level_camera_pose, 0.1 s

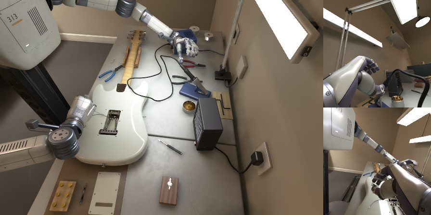R -317 561 443, -31 72 62, 37 -50 78, 8, tips 15 34 124, 24 57 126, 6 57 125, -10 43 55, -22 42 51. L 112 552 730, 2 31 -95, -45 85 27, 46, tips 15 -16 125, 21 -77 125, 4 -78 125, -12 -78 121, -28 -79 109. Base. Camera 716, 0 79 61, 100 0 0
R421640361469572562537450578008t500500500i500500500m500500500r500500500l500500500 L528638432502531405455585527046t500500500i500500500m500500500r500500500l500500500 B500500500

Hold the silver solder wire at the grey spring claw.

R421640361469572562537450578000t501512497i499494498m500495498l501500500 L528638433502531405455585527046i501500500m501500500
